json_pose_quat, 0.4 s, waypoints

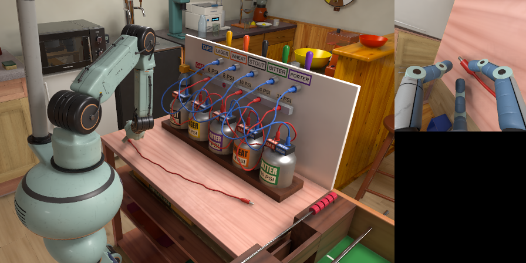R 349 346 45, 14 76 -63, -10 -63 -77, 31, tips 0 -23 147, 21 12 147, -21 12 146. Base. Camera -334 -948 844, 57 67 -47, 77 -64 3
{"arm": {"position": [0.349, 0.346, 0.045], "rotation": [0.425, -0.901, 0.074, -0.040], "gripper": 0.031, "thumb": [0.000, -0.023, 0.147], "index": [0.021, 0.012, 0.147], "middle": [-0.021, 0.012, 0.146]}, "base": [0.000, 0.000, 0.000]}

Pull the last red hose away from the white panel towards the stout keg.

{"arm": {"position": [0.350, 0.356, 0.019], "gripper": 0.022, "thumb": [0.000, -0.018, 0.145], "index": [0.014, 0.008, 0.145], "middle": [-0.016, 0.009, 0.144]}}
